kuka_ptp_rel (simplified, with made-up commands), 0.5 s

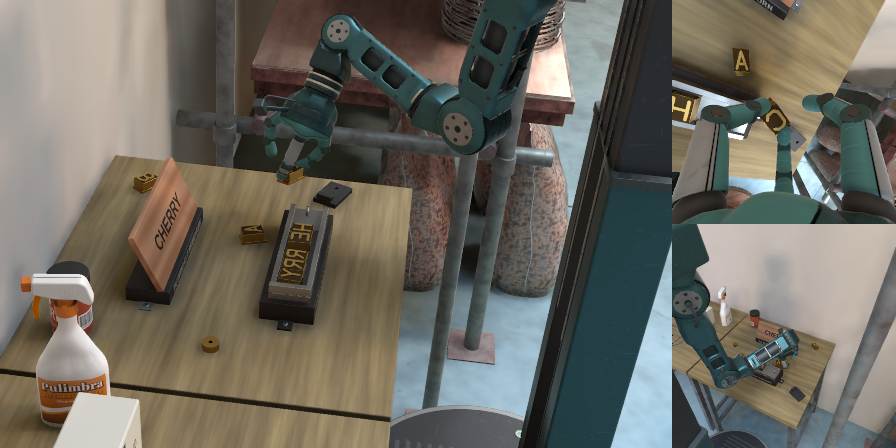R joints 34 3 105 39 -107 65, 420 -136 867, 33 -14 -93, -8 -99 12, 42, tips 0 -27 152, 29 17 152, -24 14 154. Torso joints 749. Camera 227 1406 1791, 5 -83 -56, -99 -11 6

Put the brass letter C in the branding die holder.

PTP_REL {A1 -11.77, A2 -12.91, A3 11.55, A4 -9.47, A5 27.09, A6 37.13}
GRIP(27.7)
